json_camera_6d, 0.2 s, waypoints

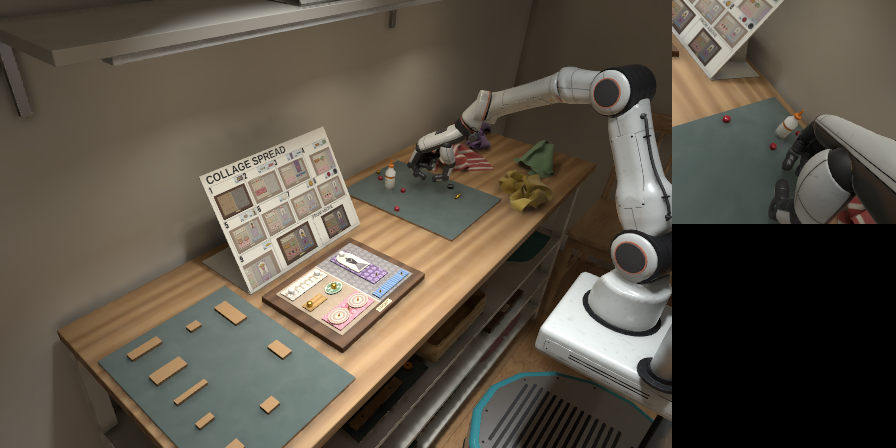R 299 -140 1589, -3 84 54, -93 -21 29, 5, tips 25 48 155, 25 86 157, 9 62 105, -14 57 94, -30 56 84. Base. Camera 790, 3 -84 -54
{"arm": {"position": [0.299, -0.140, 1.589], "rotation": [-0.355, 0.496, -0.792, -0.934, -0.213, 0.286], "gripper": 0.005, "thumb": [0.025, 0.048, 0.155], "index": [0.025, 0.086, 0.157], "middle": [0.009, 0.062, 0.105], "ring": [-0.014, 0.057, 0.094], "little": [-0.030, 0.056, 0.084]}, "base": [0.000, 0.000, 0.000]}

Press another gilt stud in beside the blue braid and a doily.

{"arm": {"position": [0.341, -0.174, 1.652], "rotation": [-0.356, 0.500, -0.790, -0.934, -0.215, 0.285], "gripper": 0.005, "thumb": [0.024, 0.048, 0.155], "index": [0.026, 0.085, 0.157], "middle": [0.008, 0.062, 0.105], "ring": [-0.014, 0.057, 0.094], "little": [-0.030, 0.056, 0.084]}, "base": [0.000, -0.001, 0.000]}
